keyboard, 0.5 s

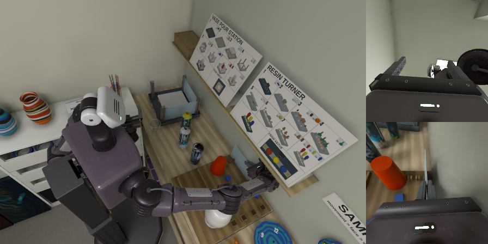R 476 1041 562, -25 61 75, 89 -16 43, 4. L -200 745 647, 0 -100 0, -93 0 -37, 110. Base. Camera 1174, 7 78 63, 100 -9 0

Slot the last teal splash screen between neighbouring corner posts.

R> d2 r12 x4 L> d1
